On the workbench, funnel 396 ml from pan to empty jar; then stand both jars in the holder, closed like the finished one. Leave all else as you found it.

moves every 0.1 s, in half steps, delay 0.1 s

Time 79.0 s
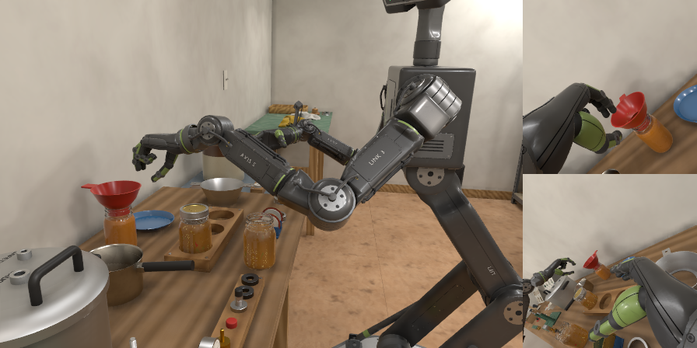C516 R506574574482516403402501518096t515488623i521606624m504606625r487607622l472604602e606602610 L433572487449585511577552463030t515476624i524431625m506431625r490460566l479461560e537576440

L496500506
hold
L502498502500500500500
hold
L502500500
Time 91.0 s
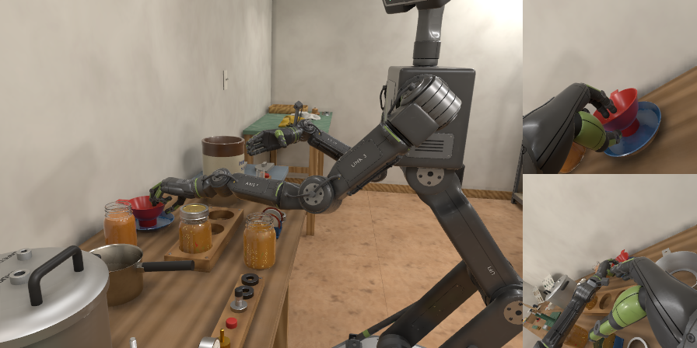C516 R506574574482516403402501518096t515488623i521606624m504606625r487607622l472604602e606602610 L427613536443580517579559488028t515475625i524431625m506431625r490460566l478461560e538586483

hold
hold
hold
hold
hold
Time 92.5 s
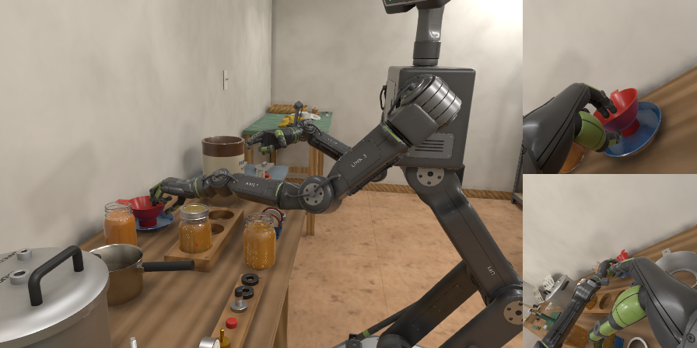C516 R506574574482516403402501518096t515488623i524605624m506606625r490539570l478538564e606602610 L427613536443580517579559488028t515475625i524431625m506431625r490460566l478461560e538586483

Rt500510501i500486501m500489500r500501496l501501497 L506488498
Rt500512501i500485501m500488500 L520470493
Rt500514501i500488500m500488500 L533454484502498498500
Rt500512500i500489500m500488500 L543440476502498496500e511514449
Rt500512500i500488500m500488500 L550432461504496492500e503506432
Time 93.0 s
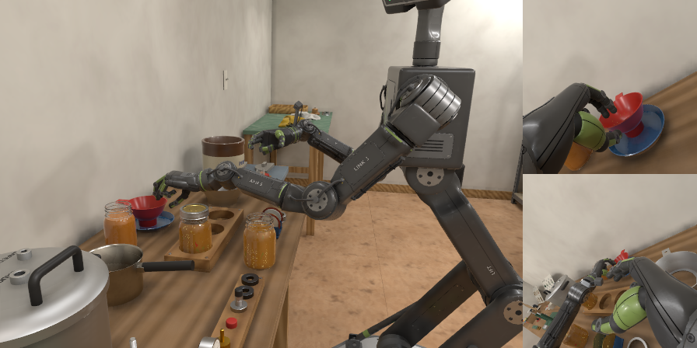C516 R506574574483516403402501518074t515502624i524589625m506593625r490540566l479539560e606602610 L432606534443581517580559489028t515475625i524431625m506431625r490460566l478461560e540588479

Rt500512500i500488500m500488500 L555430437507494482500
Rt500511500i500488500m500488500 L560434417509494474500
Rt500510500i500495500m500488500 L561436407511496471500
Rt500509500i500494500m501495500 L561442401511500473500
Rt500503500m501495500 L563448397509506478500
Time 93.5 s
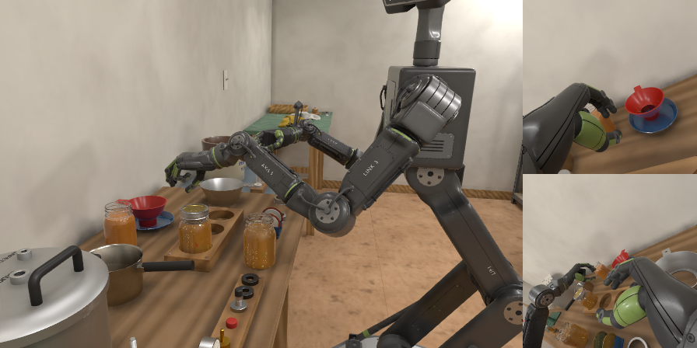C516 R506574574483516403402501518041t515518625i524573626m506574625r490540566l479539560e606602610 L447590517457588520589545495028t515475625i524431625m506431625r490460566l478461560e542589459

Rt500503500m500497500 L565454393507512484500
Rt500505499i499496499m500496499r500500499 L567458393505516490500
Rt500502500i499500500m500499500r500500499 L567462393504522494500
Ri500501500r501500500 L569466392502528502500
Rr500500501 L569468390498532508500
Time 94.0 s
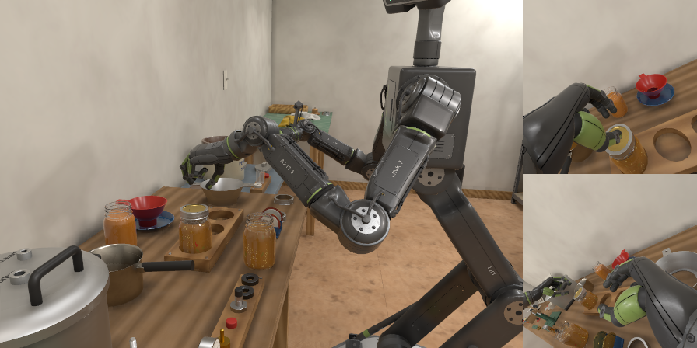C516 R506574574483516403402501518029t515525624i523568625m507569625r490540566l479539560e606602610 L467578487472591530592534483028t515475625i524431625m506431625r490460566l478461560e551584430

L571474390495534514500
L569480396491536518500
L561486409487536523500e597464445
Rr500500499 L548490425485532523500e575494478
L535496444489524519500e552510497
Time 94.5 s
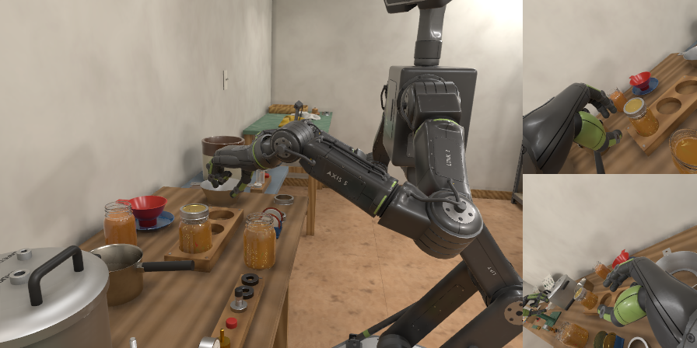C516 R506574574483516403402501518031t515524625i524569625m507569625r490540567l479539560e606602610 L484574461468589532575544451028t515475625i524431625m506431625r490460566l478461560e578571404

L522498463493514512500e530508500
L509498482e512504501
hold
L500496500500500500500
hold
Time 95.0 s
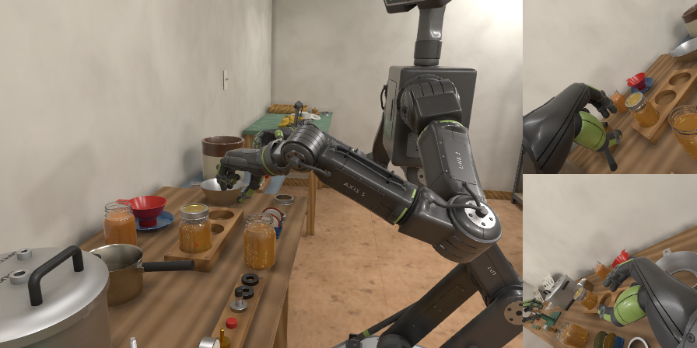C516 R506574574482516403402501518031t515524625i524569625m507569625r490540566l479539560e606602610 L488574454464588531567547442028t515475625i524431625m506431625r490460566l478461560e585573404

hold
hold
hold
L502500504
L502500506
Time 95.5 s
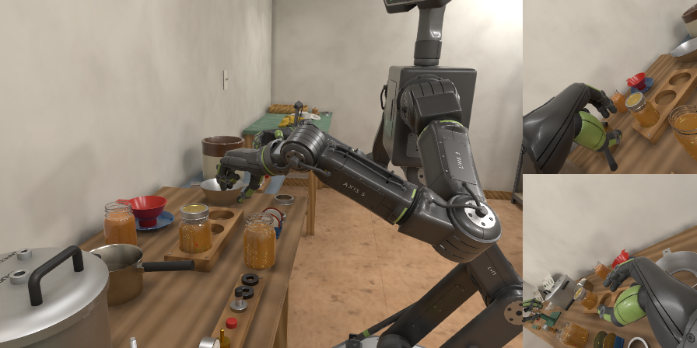C516 R506574574482516403402501518031t515524625i524569625m507569625r490540566l479539560e606602610 L488573454464588531567547442028t515475625i524431625m506431625r490460566l478461560e585573404

hold
hold
hold
hold
R502492498496500500500
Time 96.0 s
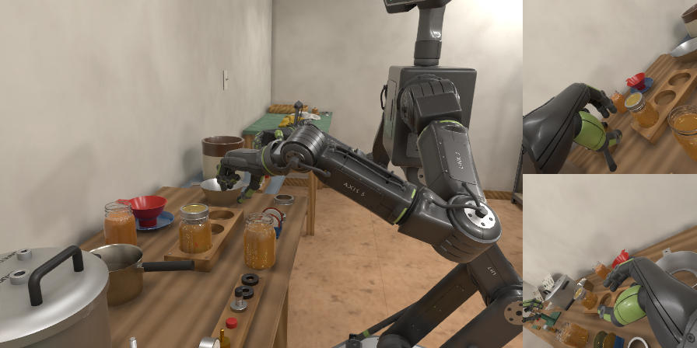C516 R506574574482516403402501518031t515524625i524569625m507569625r490540566l479539560e606602610 L488574455464588531567547442028t515475625i524431625m506431625r490460566l478461560e585573404

R499482490488498499500e498500500
R499470482478498495500e494498502
R499458476468498492500e494498502
R499446472457496488500e492498502
R498438470447492485500e488496505
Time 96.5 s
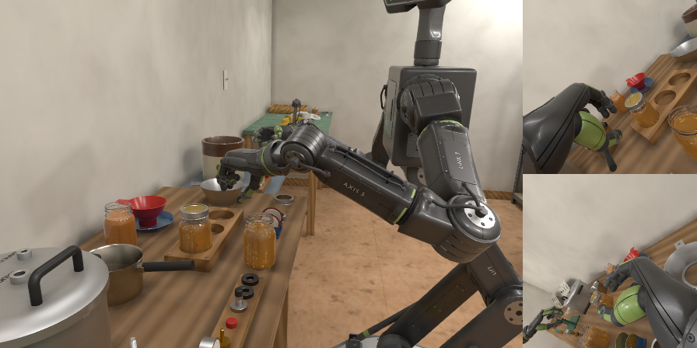C516 R506566569484497401402509515031t515524625i524569625m507569625r490540566l479539560e605601611 L488574455464588531567547442028t515475625i524431625m506431625r490460566l478461560e585573404

R500432468439488481500e486496505
R500428468433486475500e486496503
R501426472426482468500e486496503
R501428476420476462500e484496505
R499436480416472454500e484496505
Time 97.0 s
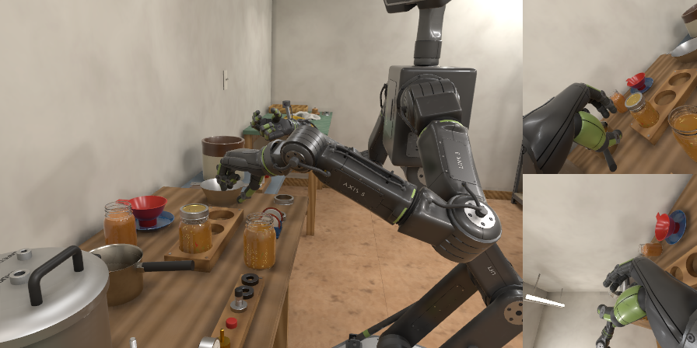C516 R505547562489448415405532492031t515524625i524569625m507569625r490540566l479539560e601600612 L488574455464588531567547442028t515475625i524431625m506431625r490460566l478461560e585573404

R493446484413468448500e482494505
R487460489411464442500e482492505
R483476489411460436500e482492505
R479492485412458432500e482492505
R477510479414456430500e480492507
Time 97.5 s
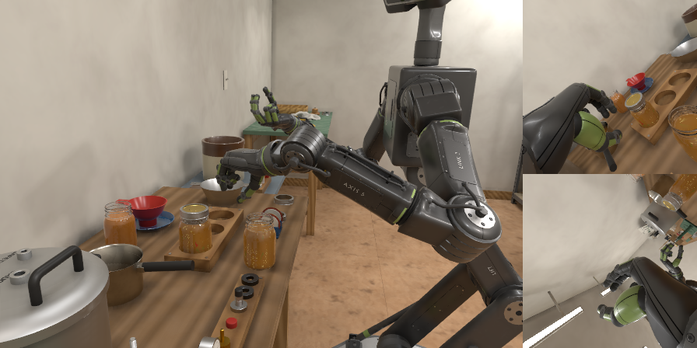C516 R500533559463409479444540427031t515524625i524569625m507569625r490540566l479539560e596598613 L488574454464588531567547442028t515475625i524431625m506431625r490460566l478461560e585573404

R479526473418458428500e482492507
R480540467422460426500e484492507
R486552463426462426500e484492507
R492560460430466425500e484490509
R498566456436470427500e484490509
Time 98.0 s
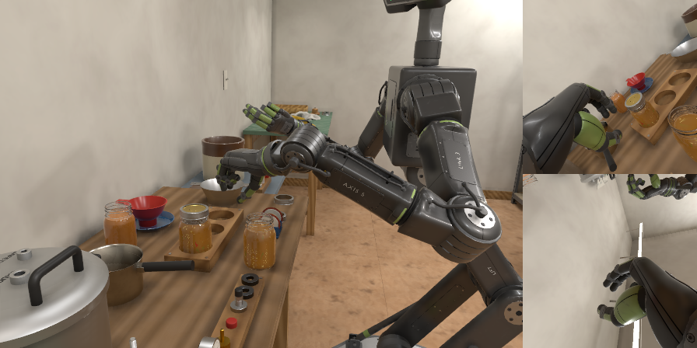C516 R493545551413453511492492401031t515524625i524569625m507569625r490540566l479539560e592596615 L488574455464588531567547442028t515475625i524431625m506431625r490460566l478461560e585573404

R506564456445474433500
R512564459453478438500e488492507
R516560463459484442500e490492506
R518552467465488450500e490494504
R519542473472492459500e492494504
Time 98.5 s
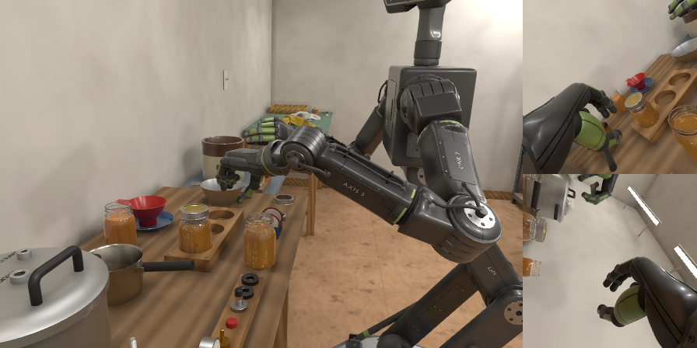C516 R494565539401514500493450413031t515524625i524569625m507569625r490540566l479539560e589594616 L488574455464588531567547442028t515475625i524431625m506431625r490460566l478461560e585573404

R517534481480494467500
R513522487487496477500
R510512494493498488500
hold
hold
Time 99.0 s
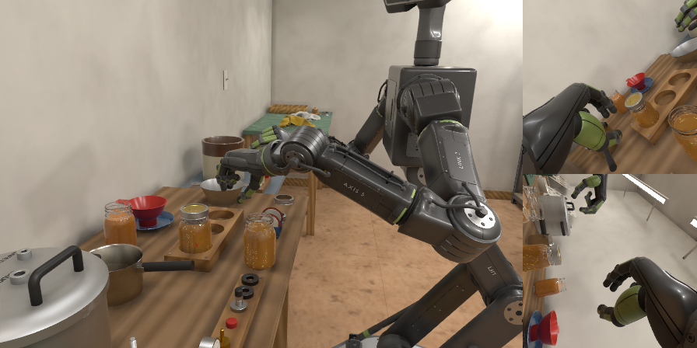C516 R498573534407536492484441421031t515524625i524569625m507569625r490540566l479539560e588594616 L488574455464588531567547442028t515475625i524431625m506431625r490460566l478461560e585573404

hold
R504496502500490496500
R508494502499482490500
R512492505501474484500
R514494505503466478500
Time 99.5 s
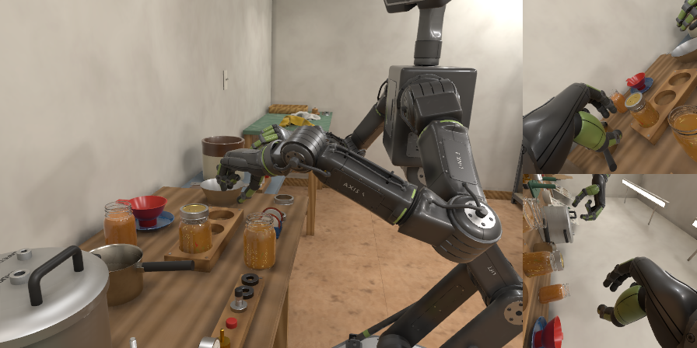C516 R499573534410540484488442419031t515524625i524569625m507569625r490540566l479539560e585589621 L488574454464588531567547442028t515475625i524431625m506431625r490460566l478461560e585573404

R516500503507464472500
R516506503512464467500e443368561
R516512501516468465500e446372541
R518516499520474465500e447376521
R520520497524480463500e446380503
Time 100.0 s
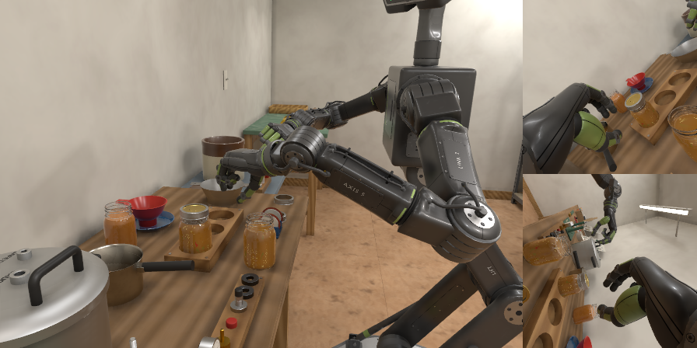C516 R504576533433566465500452412031t515524625i524569625m507569625r490540566l479539560e571559638 L488574455464588531567547442028t515475625i524431625m506431625r490460566l478461560e585573404

R520526497528486459500e447398485
R522534493532492456500e448428469
R524542491536500456500
R522546493534508460500
R518548493528514469500
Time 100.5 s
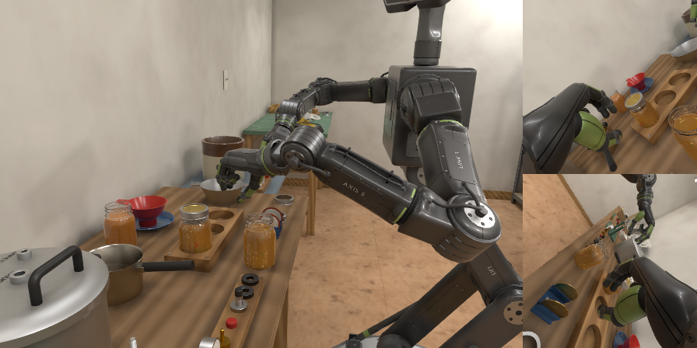C516 R510587532467593484493481402031t515524625i524569625m507569625r490540566l479539560e558536633 L488574455464588531567547442028t515475625i524431625m506431625r490460566l478461560e585573404

R516542493523514477500
R512532497517512483500
R508520500509510490500
R504508500
hold
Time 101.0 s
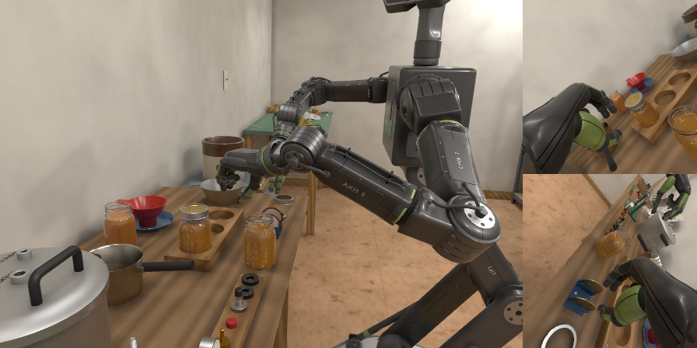C516 R513596532483599502481499402031t515524625i524569625m507569625r490540566l479539560e550535625 L488574454464588531567547442028t515475625i524431625m506431625r490460566l478461560e585573404

hold
R502514502t500502500m500499500
R500534502t500501500i500499500e498516494
R498552504e498522492
R498560504
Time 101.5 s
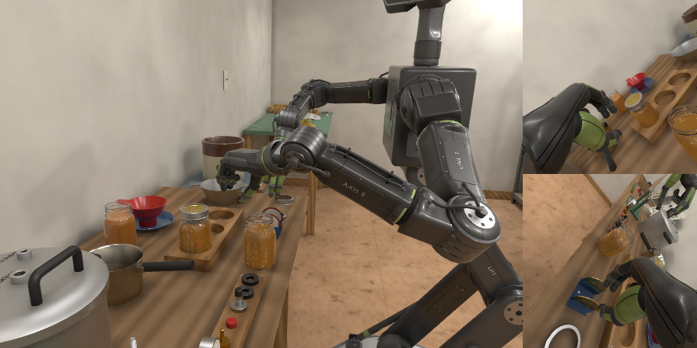C516 R513602532483599503480499402029t515525625i524569625m507569625r490540566l479539560e550537624 L488574455464588531567547442028t515475625i524431625m506431625r490460566l478461560e585573404

R498556504
R498548504 L502498502
R496536504
R498526502
R500512500
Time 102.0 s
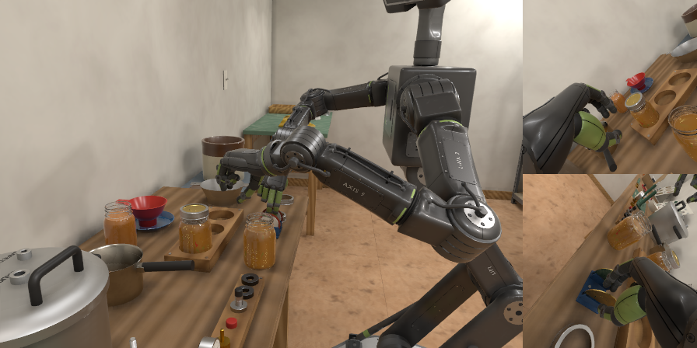C516 R512615533483599503480499402029t515525625i524569625m507568625r490540566l479539560e550545623 L488574455464588531567547442028t515475625i524431625m506431625r490460566l478461560e585573404

R502502502502500500500
hold
hold
R502496500t500505500i500495500m500495500
hold
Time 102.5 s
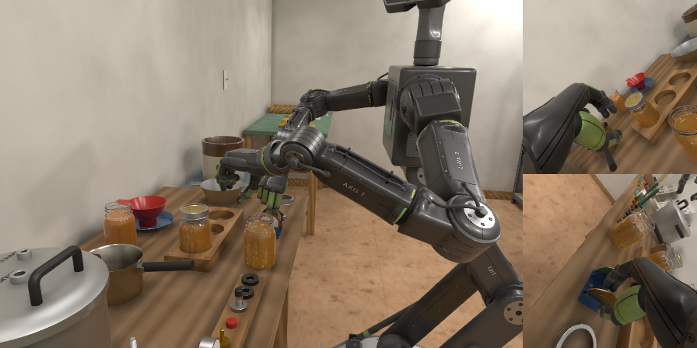C516 R512616533483599503480500402028t515525625i524568625m507568625r490540566l479539560e550546622 L488574455464588531567547442028t515475625i524431625m506431625r490460566l478461560e585573404

R502496500t500505500i500495500m500495500
R502496500t500505500i500495500m500494500
Rt500505500i500495500m500495500
Rt500505500i500495500m500494500
Rt500505500i500495500m500494500
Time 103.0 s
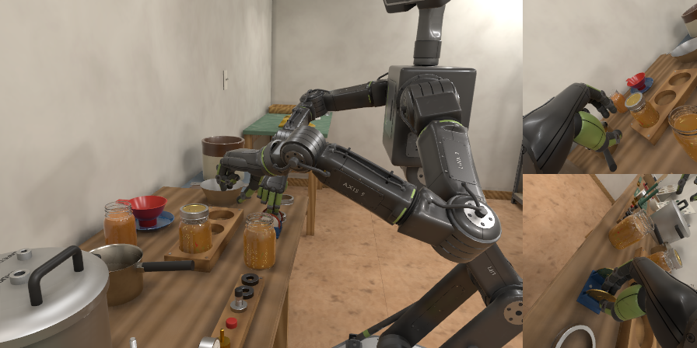C516 R512616532483599503480500402011t515534625i524560626m507559626r490540566l479539560e550546622 L488574455464588531567547442028t515475625i524431625m506431625r490460566l478461560e585573404

Rt500505500i500495500m500494500
Rt500505500i500494500m500494500
Rt500502500m500498500
Rt500506498i499498499m499497498l500500499
R502496502t501512495i499497497m499495496r500500497l500500497
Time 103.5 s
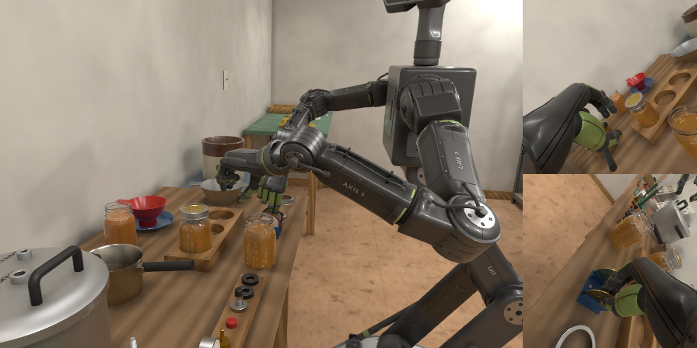C516 R512616532483599503481500402001t515537625i524553626m507553626r490540566l479539560e550546622 L488574455464588531567547442028t515475625i524431625m506431625r490460566l478461560e585573404

R502484502t501515494i498495497m499493496
R502472502r500500497l501500497
R502466502i499494498r500500497
R502462500r500500497l501501498
R502458500r500500497l500500498
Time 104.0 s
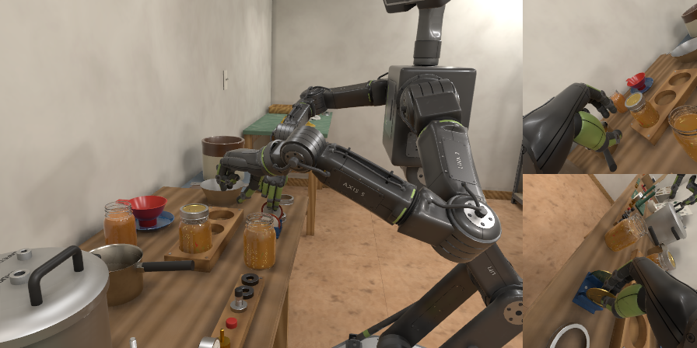C516 R512610532483599503481500402000t515540624i524554625m506553625r490540561l479539556e550543623 L488574455464588531567547442028t515475625i524431625m506431625r490460566l478461560e585573404

R502456502
R502462502r500501497l500500498
R502470502
R502484502
R502492502m500492496r499501499l500501499
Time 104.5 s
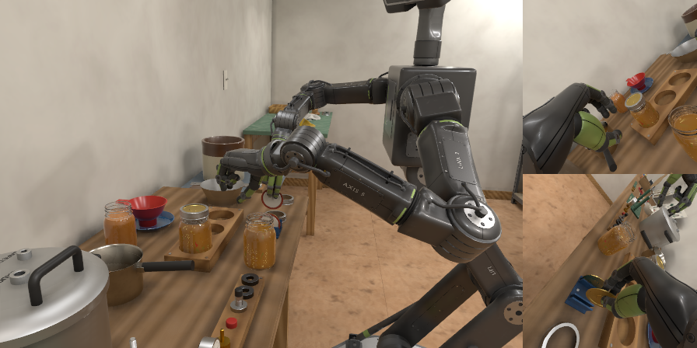C516 R511601532483599504481500402000t515540624i524554625m506553625r490541558l479540553e550538624 L488574455464588531567547442028t515475625i524431625m506431625r490460566l478461560e585573404

Re498494498
hold
Rr500501499l500501499
R504498500500498502500
R504492496502492508500
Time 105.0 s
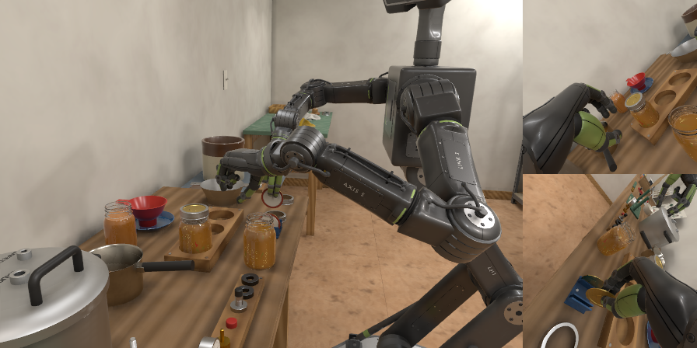C516 R511601532483599504481500402000t515540624i524554625m507553625r490542556l478541551e550537624 L488574455464588531567547442028t515475625i524431625m506431625r490460566l478461560e585573404

R506482492507484514500
R507470488511476521500
R507464482513470527500
R509460478516464533500
R509460478516460537500
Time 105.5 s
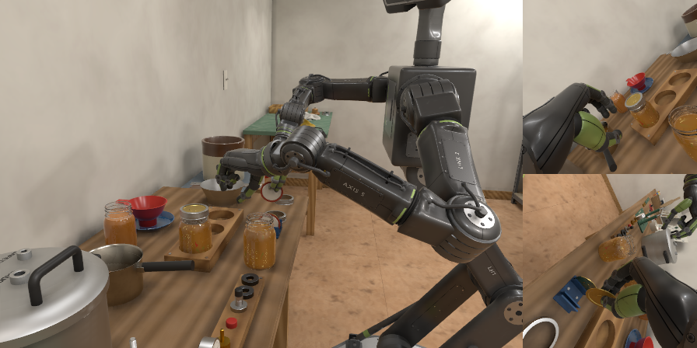C516 R512594529464593507501507400000t515540624i524554625m507553625r490542556l478542551e548533621 L488574455464588531567547442028t515475625i524431625m506431625r490460566l478461560e585573404

R509466478518458537500e487460477
R509472480518458537500
R511478477518458537500
R509482480518458539500
R507486480518458539500
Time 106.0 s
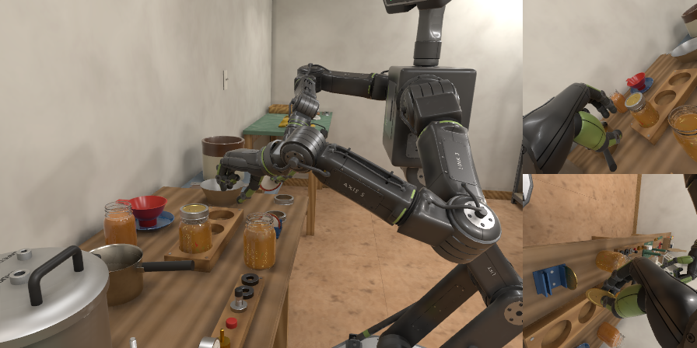C516 R513586522432574500533530411000t515540624i524554625m507553625r490542556l478542551e544524616 L488574454464588531567547442028t515475625i524431625m506431625r490460566l478461560e585573404

R507488480518460537500
R507492480518460537500
R507494482518458537500
R507496482518458539500
R505498482518458537500
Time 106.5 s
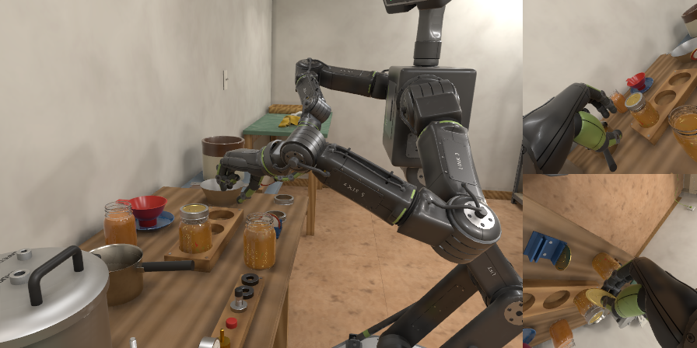C516 R513583515414547480548559435000t515540624i524554625m507553625r490542556l478542551e542519610 L488574454464588531567547442028t515475625i524431625m506431625r490460566l478461560e585573404

R505502480518458537500
R503504482518458539500
R503506482518458539500
R503506482518460537500
R501512482518460537500
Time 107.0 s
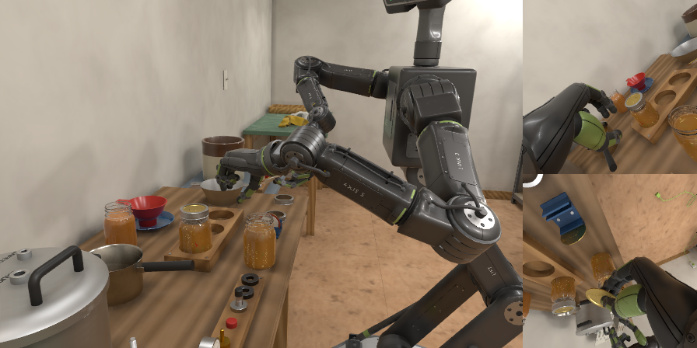C516 R513583509416521451541585466000t515540624i524554625m507553625r490542556l478542551e541517605 L488574455464588531567547442028t515475625i524431625m506431625r490460566l478461560e585573404

R501518482518458537500
R501524482520458537500e493524486
R499528482518460537500e494546496
R499528486516464533500e496546500
R499524490513470529500e496536500
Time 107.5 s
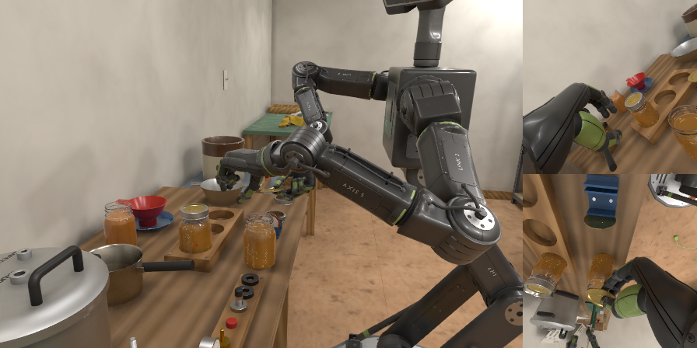C516 R514589502436506423516598494000t515540624i524554625m507553625r490542556l478542551e539522602 L488574454464588531567547442028t515475625i524431625m506431625r490460566l478461560e585573404

R502518492511478521500e498522494
R502512492507484514500
R504510496504492506500
hold
hold
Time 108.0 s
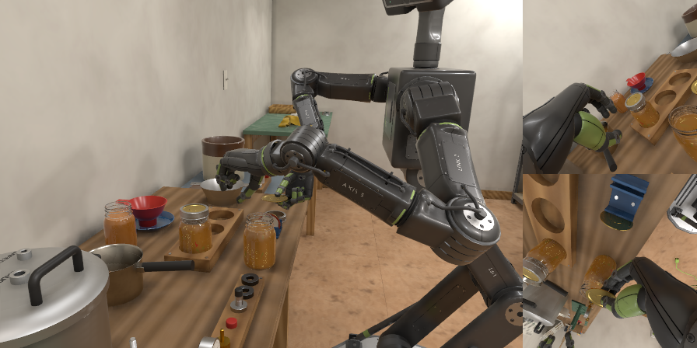C516 R514593499448504414502600503000t515540624i524554625m507553625r490542556l478542551e538527602 L488574454464588531567547442028t515475625i524431625m506431625r490460566l478461560e585573404

hold
L502474502t500512500i500488500m501488501
L502450502t500519500i500481500m501481501
L502428502
L502420502
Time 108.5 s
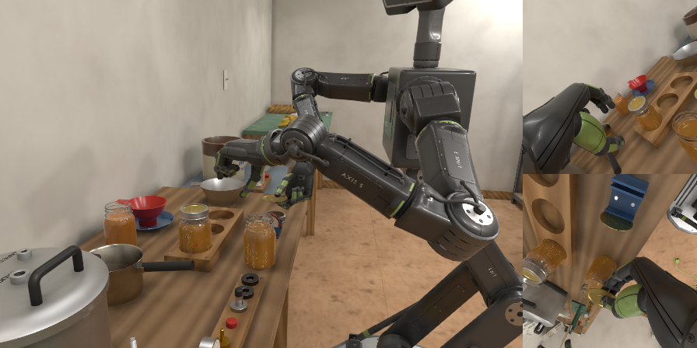C516 R514593499448504415502600503000t515540624i524554625m507553625r490542556l478542551e538527601 L488567454464588531567547442057t515488625i524417626m507417626r490460566l478461560e583571403

L502430502
L502448502
L502470502
hold
hold
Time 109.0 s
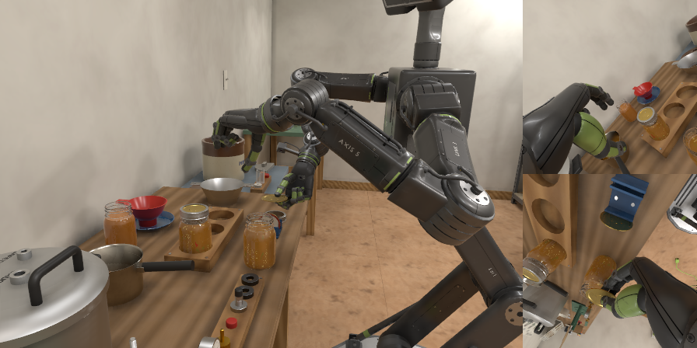C516 R514593499448504415502600503000t515540624i524554625m507553625r490542556l478542551e538527601 L488554455464588531567547442066t515494625i524413625m507413626r490460566l478461560e578562399

hold
hold
L502500504500502500500
L502504508498504498500
L501508510496508498500e490500503
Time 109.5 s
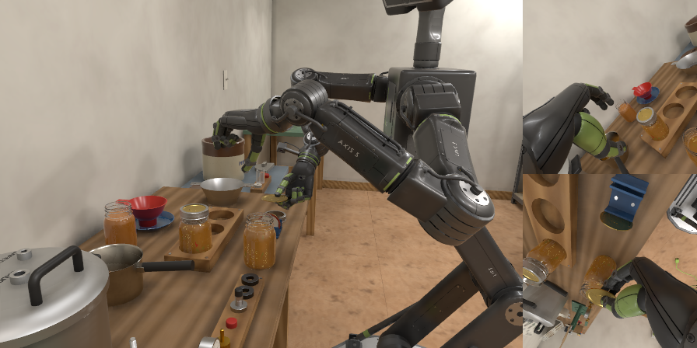C516 R514593499448504415502600503000t515540624i524554625m507553625r490542556l478542551e538527601 L488554455465588531566547442066t515494625i524413625m507413626r490460566l478461560e578562399

L499512514496510498500e484506507
L499518520496512496500e480506507
L499522524494516496500e478504507
L499522526492520496500e472504509
L500524530492522496500e469502512
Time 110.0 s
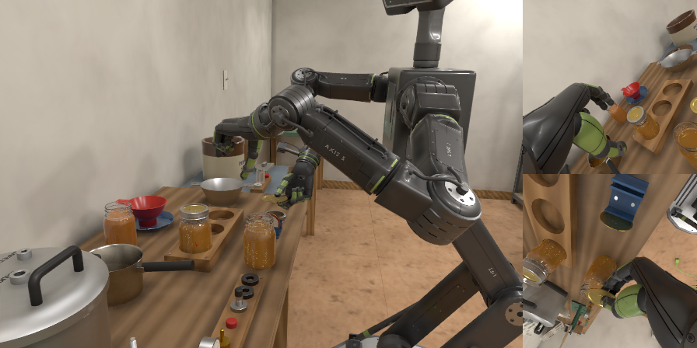C516 R514593499448504415502600503000t515540624i524554625m507553625r490542556l478542551e538527601 L487560459472591530560542432066t515494625i524413625m507413626r490460566l478461560e574563400

L500526536490526497500e465500512
L500528536488528497500
L502528538488530499500
L504526538488534499500e461494514
L506526538486536499500e457486514
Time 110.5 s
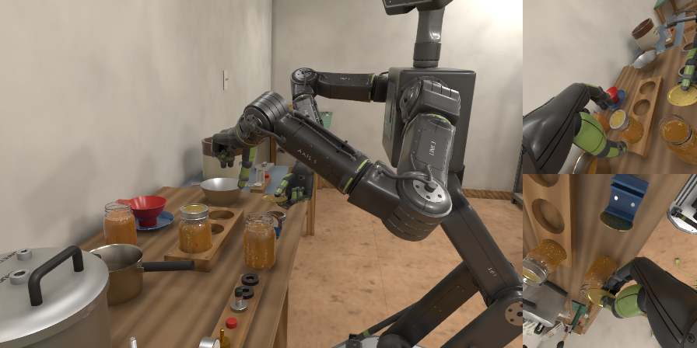C516 R514593499448504415502600503000t515540624i524554625m507553625r490542556l478542551e538527601 L487568468482595527541532414066t515494625i524413625m507413626r490460566l478461560e564563404

L506524536486536499500e457484514
L508522534486538499500e457482516
L507520528484538501500e459476514
L507518522484538501500e461474514
R502498502 L507516516484538501500e461470514
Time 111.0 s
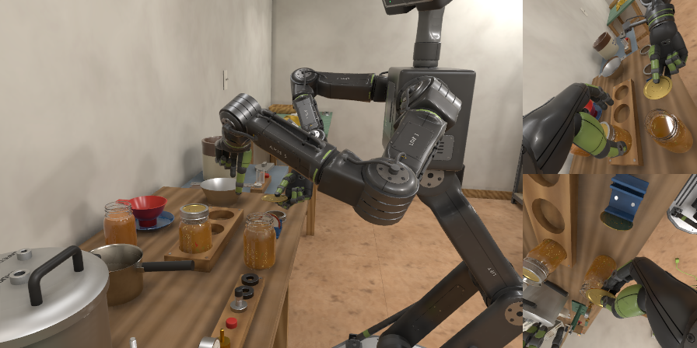C516 R514593499448504415502600503000t515540624i524554625m507553625r490542556l478542551e538527601 L489575476491598517508518402066t515494625i524413625m507413626r490460566l478461560e553558408

L507512512484536501500e465470514
L506510506484534501500e467468514
L506508500484532501500e471464512
L504504494484530501500e473464511
L503500490486528501500e475462511
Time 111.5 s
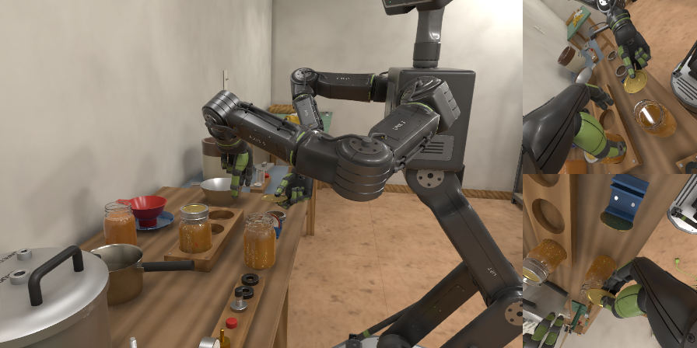C516 R514593499448504415502600503000t515540624i524554625m507553625r490542556l478542551e538527601 L490579477494600505475503403066t515494625i524413625m507413626r490460566l478461560e543549411

L501498488488524499500e480464509
L501496486490520499500e486470507
Rt502513495i498495498m499491495r500501499 L503496484490518501500e486472507
L501494484490516501500e488474507
L501494486492514498500e490476506
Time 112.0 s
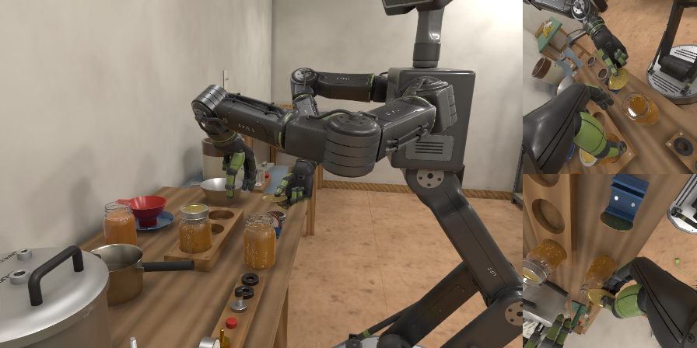C516 R514593499448504415502600503000t516540624i523554625m507552625r490543556l478542551e538527601 L490579472494600495455493411066t515494625i524413625m507413626r490460566l478461560e539540413

L501494488494510498500e494482504
L502494492496508500500e494488504
L502494494e496490502
L502496498498502500500
hold
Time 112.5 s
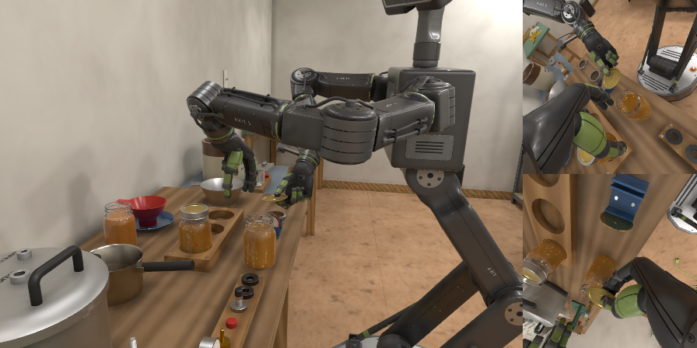C516 R514593499448504415502600503000t516540624i523554625m507552625r490543556l478542551e538527601 L489578469495600492449490415066t515494625i524413625m507413626r490460566l478461560e537535414

hold
hold
hold
L504498502
Rt500513495m498493496
